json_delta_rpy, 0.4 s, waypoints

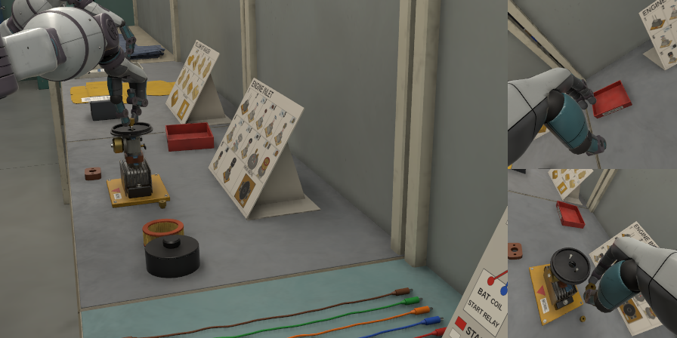R 582 -168 230, 0 2 -100, 76 65 1, 2, tips 23 43 152, 24 76 155, 9 55 79. L 607 359 315, 0 0 -100, -100 0 0, 70, tips 21 -13 153, 34 -103 155, 9 -103 154. Base. Camera 382 -1827 628, 28 91 -31, 95 -31 -3

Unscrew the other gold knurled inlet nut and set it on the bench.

{"right": {"position": {"x": -4.1, "y": -39.0, "z": -92.6}, "rotation": {"roll": -0.4, "pitch": 0.2, "yaw": -7.3}, "grip": 0.00, "thumb": {"thumb_x": 2.4, "thumb_y": 16.0, "thumb_z": -5.5}, "index": {"index_x": 2.4, "index_y": -16.5, "index_z": -5.9}, "middle": {"middle_x": 0.0, "middle_y": 0.0, "middle_z": -0.1}}, "left": {"position": {"x": 0.8, "y": 1.3, "z": -1.1}, "rotation": {"roll": -0.1, "pitch": 0.1, "yaw": 0.0}, "thumb": {"thumb_x": 0.2, "thumb_y": 0.4, "thumb_z": 0.1}, "index": {"index_x": 0.0, "index_y": -0.1, "index_z": 0.1}, "middle": {"middle_x": 0.0, "middle_y": 0.1, "middle_z": 0.1}}, "base": {"forward": 0.1, "left": 0.0, "turn_left": 0.0}}
